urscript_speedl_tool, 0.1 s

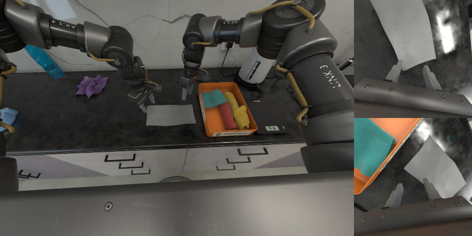R 52 449 450, -9 99 -15, -51 -17 -84, 53. L -139 450 376, 9 100 3, -52 8 -85, 53. Base. Head -3 56. Camera 521, 0 83 56, 100 0 0

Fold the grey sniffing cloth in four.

speedl(in_tool([-0.024, 0.026, 0.005, -0.04, 0.01, 0.63]), a=5) # right
rq_move(131) # right
speedl(in_tool([0.057, 0.027, -0.001, 0.14, -0.07, 0.65]), a=5) # left
rq_move(132) # left
set_base([0.000, 0.000, 0.00])
set_head([0.00, 0.00])
